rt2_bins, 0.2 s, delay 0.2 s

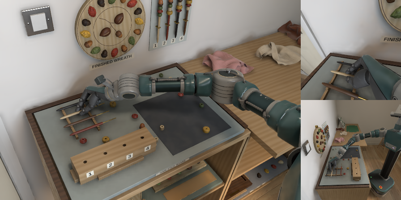R 784 -130 36, 32 59 -74, 87 -49 0, 2, tips 15 36 124, 25 53 127, 6 53 125, -9 40 58, -21 39 53. Base. Camera 224 427 785, 33 -66 -67, -87 -49 5

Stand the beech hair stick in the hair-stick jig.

0 125 131 147 120 129 131 255 128 127 129 128 128 128 128 128 128 128 129 127 128 128 128 128 128 128
